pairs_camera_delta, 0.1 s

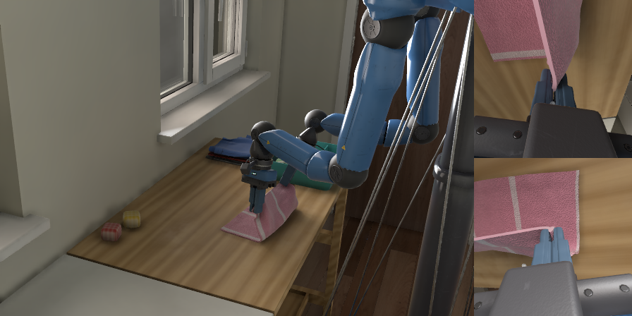R 159 76 1843, -42 86 27, 36 -12 93, 4. L 56 149 1663, -10 98 19, 74 20 -64, 7. Base. Camera 875, 4 -92 -39

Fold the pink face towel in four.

R: position x=-15 y=+2 z=+11 rotation rx=-1.3 ry=+1.5 rz=-1.9 grip=-4 | L: position x=-16 y=+2 z=+12 rotation rx=-1.0 ry=+5.1 rz=-0.4 grip=-2 | base forward=+0 left=+0 turn_left=+0.0
